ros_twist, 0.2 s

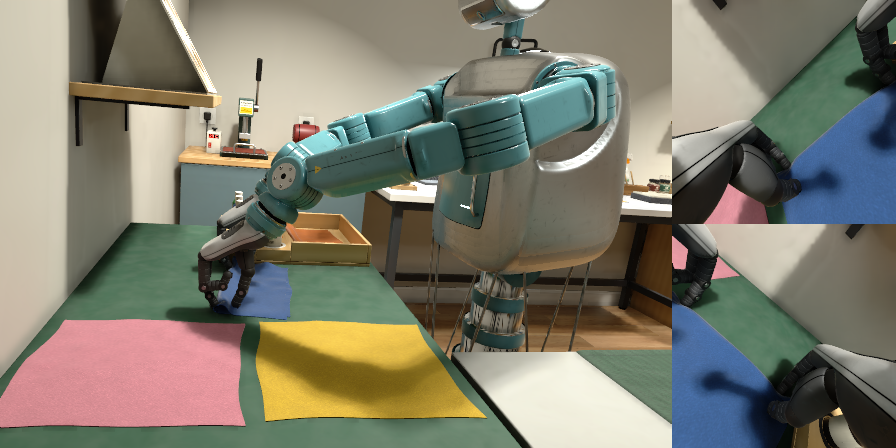R 613 30 816, -3 4 -100, 99 -12 -4, 5, tips 15 33 124, 15 63 126, 6 44 74. L 640 222 816, -4 -3 -100, -99 12 4, 8, tips 15 -31 124, 15 -65 126, 6 -43 74. Base. Camera 675 1000 1131, -25 -94 -22, -97 23 9

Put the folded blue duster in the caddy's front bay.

right_twist: {linear: {x: -0.012, y: 0.001, z: 0.002}, angular: {x: 0.00, y: 0.00, z: 0.00}}
right_gripper: {position: 0.000}
right_thumb: {thumb_x: 0.001, thumb_y: 0.007, thumb_z: -0.001}
right_index: {index_x: 0.002, index_y: -0.008, index_z: -0.001}
right_middle: {middle_x: 0.000, middle_y: 0.000, middle_z: 0.000}
left_twist: {linear: {x: -0.020, y: 0.003, z: -0.001}, angular: {x: 0.00, y: 0.00, z: 0.00}}
left_gripper: {position: 0.002}
left_thumb: {thumb_x: 0.000, thumb_y: -0.007, thumb_z: 0.000}
left_index: {index_x: 0.002, index_y: 0.008, index_z: -0.001}
left_middle: {middle_x: 0.000, middle_y: 0.000, middle_z: 0.000}
cmd_vel: {linear: {x: 0.000, y: 0.000}, angular: {z: 0.00}}
